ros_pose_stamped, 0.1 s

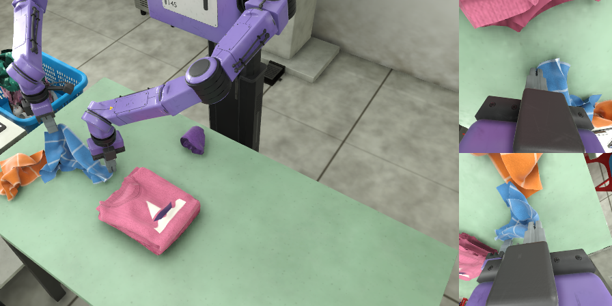R 541 -229 919, 0 0 -100, -49 -87 0, 2. L 505 -53 813, 6 -3 -100, 87 -49 7, 2. Base. Camera 984 705 1835, -54 -36 -76, -55 84 0
right_pose: {position: {x: 0.5407, y: -0.2293, z: 0.9188}, orientation: {x: -0.967, y: 0.256, z: -0.001, w: 0.002}}
right_gripper: {position: 0.0025}
left_pose: {position: {x: 0.5054, y: -0.0526, z: 0.8133}, orientation: {x: 0.863, y: 0.504, z: 0.019, w: 0.030}}
left_gripper: {position: 0.0019}
base: {forward: 0.0000, left: 0.0000, turn_left: 0.000}

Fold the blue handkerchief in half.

right_pose: {position: {x: 0.5400, y: -0.2300, z: 0.9196}, orientation: {x: -0.966, y: 0.260, z: -0.001, w: 0.002}}
right_gripper: {position: 0.0056}
left_pose: {position: {x: 0.5051, y: -0.0519, z: 0.8161}, orientation: {x: 0.863, y: 0.503, z: 0.018, w: 0.030}}
left_gripper: {position: 0.0053}
